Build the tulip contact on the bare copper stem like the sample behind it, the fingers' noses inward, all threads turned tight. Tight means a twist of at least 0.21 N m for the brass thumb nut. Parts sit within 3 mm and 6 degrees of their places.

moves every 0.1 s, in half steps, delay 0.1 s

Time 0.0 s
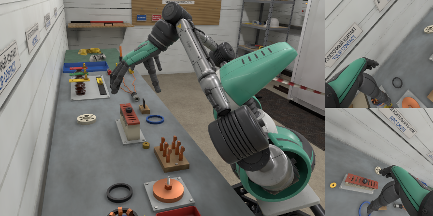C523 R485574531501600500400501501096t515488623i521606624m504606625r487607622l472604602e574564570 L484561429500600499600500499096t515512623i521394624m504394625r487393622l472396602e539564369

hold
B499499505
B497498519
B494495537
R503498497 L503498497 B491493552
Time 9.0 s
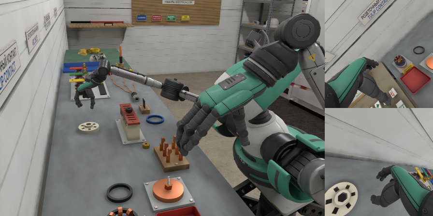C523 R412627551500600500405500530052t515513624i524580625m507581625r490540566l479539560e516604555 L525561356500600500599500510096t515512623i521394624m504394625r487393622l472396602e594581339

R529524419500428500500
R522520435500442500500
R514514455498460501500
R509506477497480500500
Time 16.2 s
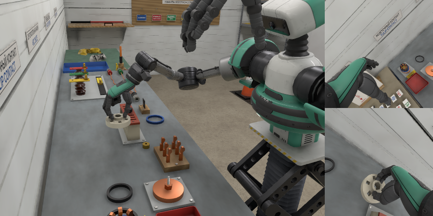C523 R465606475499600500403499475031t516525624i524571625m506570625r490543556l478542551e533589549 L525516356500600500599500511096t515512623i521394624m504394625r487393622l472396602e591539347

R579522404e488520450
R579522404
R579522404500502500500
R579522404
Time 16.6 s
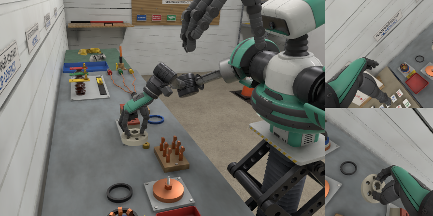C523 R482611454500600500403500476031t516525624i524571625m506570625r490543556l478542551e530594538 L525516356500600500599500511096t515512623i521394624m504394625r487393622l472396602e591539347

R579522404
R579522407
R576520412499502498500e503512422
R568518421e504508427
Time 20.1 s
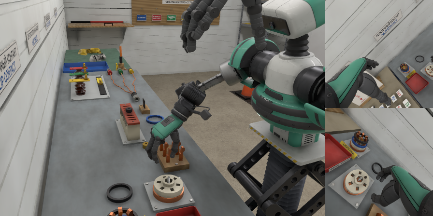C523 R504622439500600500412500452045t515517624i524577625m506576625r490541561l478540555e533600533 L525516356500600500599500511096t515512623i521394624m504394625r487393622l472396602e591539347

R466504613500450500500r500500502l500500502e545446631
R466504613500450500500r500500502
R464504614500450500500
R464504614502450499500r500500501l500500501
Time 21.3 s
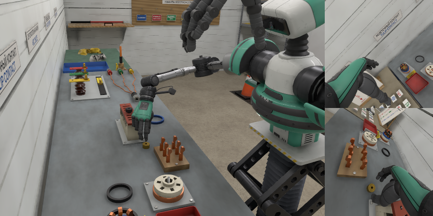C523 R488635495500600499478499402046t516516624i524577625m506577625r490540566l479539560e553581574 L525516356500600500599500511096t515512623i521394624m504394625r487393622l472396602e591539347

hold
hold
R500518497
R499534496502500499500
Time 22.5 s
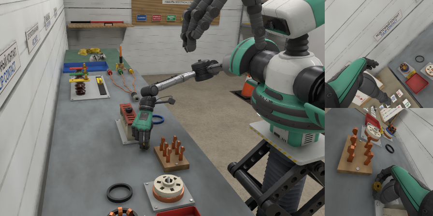C523 R488645494500600500478500402027t515526624i524568625m506568625r490540566l479539559e552585572 L525516356500600500599500511096t515512623i521394624m504394625r487393622l472396602e591539347

Ri499493498m500495498l501500497
Rt501514496i499491498m500493498r500500497l501500498
Rr500500497l501501498
Rl500500498
R500496500r499500497l500500498
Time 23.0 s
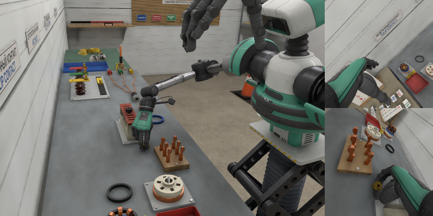C523 R488645494500600500478500402024t515528623i524567625m506567624r491540561l479540556e553585572 L525516356500600500599500511096t515512623i521394624m504394625r487393622l472396602e591539347

R501480502l500500498
R502456499r500501497l500501498
R502428496501496502500
R504412486500490500500
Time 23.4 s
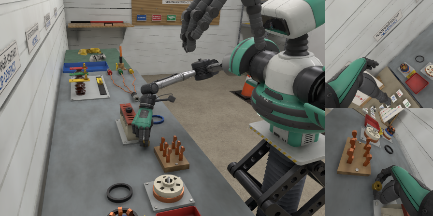C523 R488641494500600500478500402024t515528623i524567625m506567624r490540558l479540553e553584573 L525516356500600500599500511096t515512623i521394624m504394625r487393622l472396602e591539347

R513420456500470500500r499501499l500501499e467500475
R525440423500446500500e444522445
R530468401500432500500e430536418
R529488391502426499500r500501499
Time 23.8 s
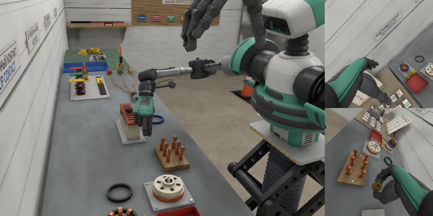C523 R491625485500600500501500400024t515528623i524567625m506567624r490542557l478541552e546584568 L525516356500600500599500511096t515512623i521394624m504394625r487393622l472396602e591539347

R531498387502424499500
R534498387500422500500
R535498388500422500500
R535498388500424500500
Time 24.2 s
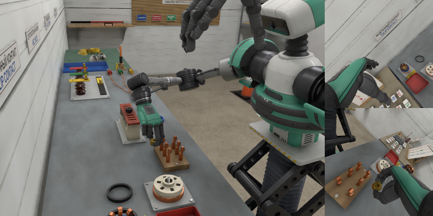C523 R497624461500600501555501416024t515528623i524567625m506567624r490542556l478542551e531590543 L525516356500600500599500511096t515512623i521394624m504394625r487393622l472396602e591539347

R534498387497424500500
R534500390497424500500e481466353
R533500398500430500500e489446364
R529502412501440502500e501436378
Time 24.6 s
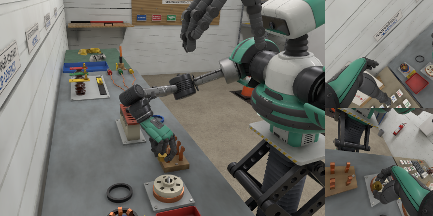C523 R504624437500600500592500460024t515528623i524567625m506567624r490542556l478542551e524587512 L525516356500600500599500511096t515512623i521394624m504394625r487393622l472396602e591539347

R519510438498458501500e507452411
R509512467498478501500e508472450
R503510487498492501500e505490481
Re500496497
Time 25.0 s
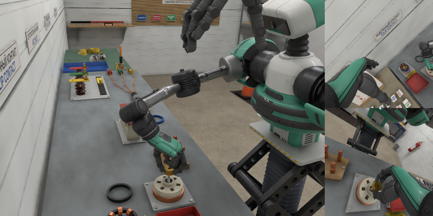C523 R509626423500600501600500492024t515528623i524567625m506567624r490542556l478542551e524576492 L525517356500600500599500511096t515512623i521394624m504394625r487393622l472396602e591539347

hold
R501500502500500500500
hold
R498506501
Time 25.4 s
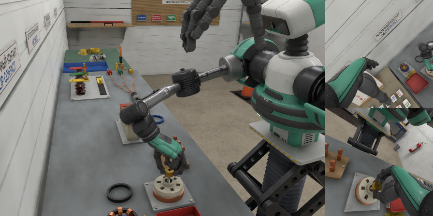C523 R509626423500600500600500493024t515528623i524567625m506567624r490542556l478542551e524576492 L525516356500600500599500511096t515512623i521394624m504394625r487393622l472396602e591539347

R497514503
R498516501
R500514500
R500512500
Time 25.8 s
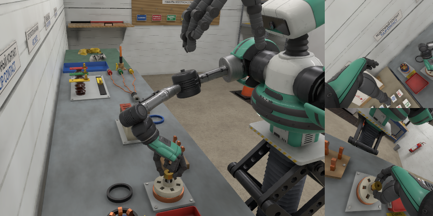C523 R508629423500600500600500493024t515528623i524567625m506567624r490542556l478542551e525577491 L525516356500600500599500511096t515512623i521394624m504394625r487393622l472396602e591539347

R501512502
R501508502
hold
hold
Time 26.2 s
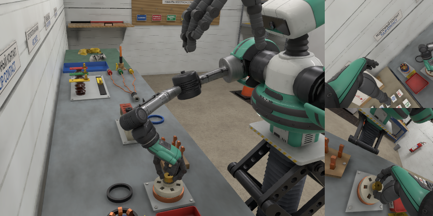C523 R508631423500600500600500493024t514528623i524567625m506567624r490542556l478542551e525578491 L525516356500600500599500511096t515512623i521394624m504394625r487393622l472396602e591539347

R500500500500534500500t503521494i498488497m499490497r500501500
R500500500500570500500t504525492i498486496m499489496
R500500503500596500500t504526491i498485496m499488496e484528606
R498500501500610500500t503527491
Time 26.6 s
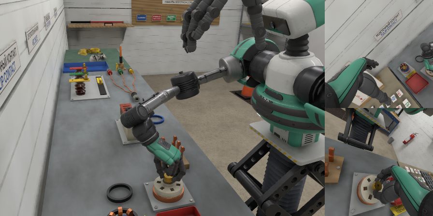C523 R508631423500600500595501469023t515529624i524567625m506566624r490543556l478542551e524581499 L525516356500600500599500511096t515512623i521394624m504394625r487393622l472396602e591539347

R500500500498616501500t503526491i498484495
R500500500497616500500
R500500500497610500500t502523492i498486496m500489496l500500499e506498583
R500500500497602500500t502521493i498487496m500491497e508500558
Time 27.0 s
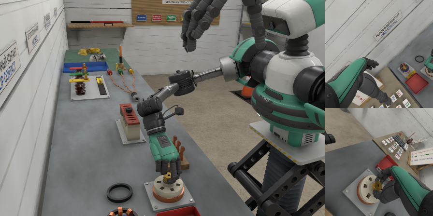C523 R509631423499600501540501409023t516529624i524567625m505566624r490543556l478542551e523585522 L525516356500600500599500511096t515512623i521394624m504394625r487393622l472396602e591539347

R500500500499598498500t502520494i498488497
R499500498499598498500t501519494m500492497
R499502498500602500500t501517495i498489497
R499502498500608500500t501517495i498490497m500493498
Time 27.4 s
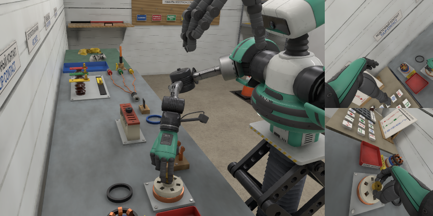C523 R509631423501600501468501405023t515528624i524566625m506566624r490543556l478541551e525586530 L525516356500600500599500511096t515512623i521394624m504394625r487393622l472396602e591539347

R499502498500616500500t501516495
R497502500500618500500i498491497m500494498
R497502500501618502500t502517495
R498502501503620500500t503519494i498490497m500493497e518520390
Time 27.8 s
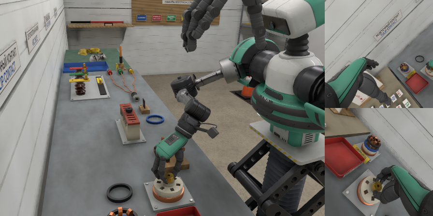C523 R509631423501600499408500460024t514527624i524566625m506566625r490543556l478541551e526593519 L525516356500600500599500511096t515512623i521394624m504394625r487393622l472396602e591539347

R501502502502616499500t503523493i499490497m500492497e509488394
R502502499502600499500t503524492i499489497e485426412
R502502499504578499500t502516496i499492498m500494498e475398432
R500500503504544499500t501503500i499498500m500498500e485428460
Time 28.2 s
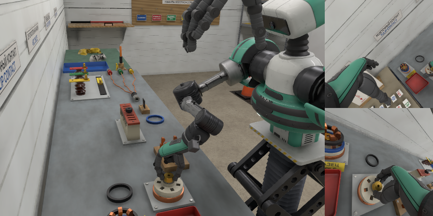C523 R509631422500600498408501540023t514528624i524566625m506566624r490543556l478541551e527589498 L525516356500600500599500511096t515512623i521394624m504394625r487393622l472396602e591539347

R500498503t501498500i499501500m500499500
Rt501498500i499501500m500501500
Rt501498500i500502500m500502500
Rt500498500i500502500m500503500
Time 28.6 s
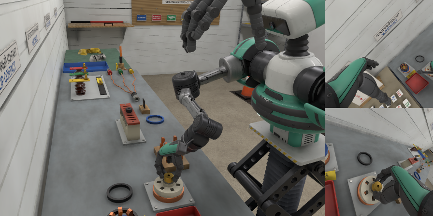C523 R509631423500600500418500557027t514525624i524567625m506567625r490543556l478541551e525580493 L525516356500600500599500511096t515512623i521394624m504394625r487393622l472396602e591539347

Rt500494500i500506500m500506500r500499502l500499501
Rr500500504l501498505
Ri500504500m500504500r500499504l501499504
R500498500500496500500i500502500l501498504e497490503
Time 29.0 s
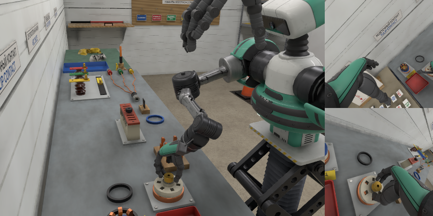C523 R509631423500600500418500557038t514520624i524573625m506572625r490542558l478540552e525580493 L525516356500600500599500511096t515512623i521394624m504394625r487393622l472396602e591539347

R499496498498470501500r500497504l500499504e484464521
R499496498498436501500r500498505
R498498501500408500500r500498503l500501503e476462574
R500498503500392500500r500500502l501500502
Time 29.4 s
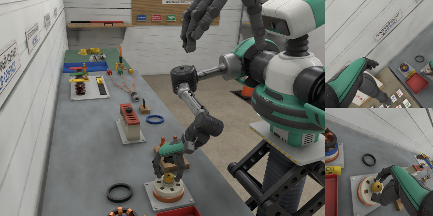C523 R509631422500600500407500536041t514519624i524575625m506574625r490540564l478539558e522574498 L525517356500600500599500511096t515512623i521394624m504394625r487393622l472396602e591539347

R501498502500386500500
R501498502500384500500r500501501
R498498501500384500500
R498498501500388500500
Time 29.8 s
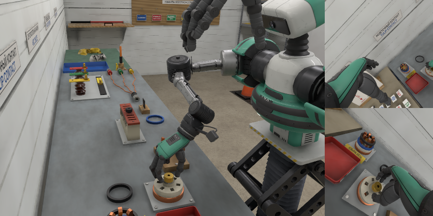C523 R509631423500600501411501455041t514519624i524575625m506574625r490540566l479539560e519569518 L525516356500600500599500511096t515512623i521394624m504394625r487393622l472396602e591539347

R500498500497400500500e504480549
R499498498497412500500
R497496500499420498500
R496496498499424498500
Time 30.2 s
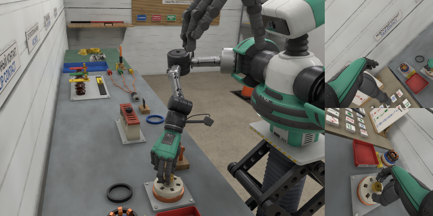C523 R509631423500600501466501406041t514519624i524575625m506574625r490540566l479539560e520565529 L525516356500600500599500511096t515512623i521394624m504394625r487393622l472396602e591539347

R496498498499426498500
R500500500500424500500e501546476
R500500500500412500500e504560455
R500502500500394500500
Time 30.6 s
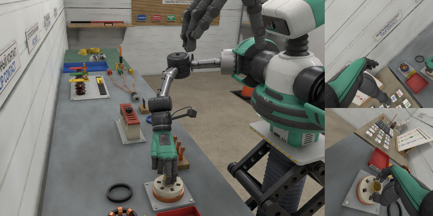C523 R509630423500600501522501402041t514519624i524575625m506574625r490540566l479539560e520570526 L525516356500600500599500511096t515512623i521394624m504394625r487393622l472396602e591539347

R500500500500384500500
R502502499500382500500t501501500i500499500
R502500499500392500500t501503500m500499500
R503498500501408502500t500501500m500500501e520480398
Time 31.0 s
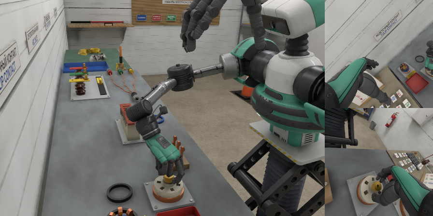C523 R508631423500600500587500450041t515519624i524575625m506574625r490540566l479539560e521576506 L525516356500600500599500511096t515512623i521394624m504394625r487393622l472396602e591539347

R501498502501440502500t500504500i500498500m500499500
Rt500499500i500499500
Rt500499500
R498500501501500502500t500499500
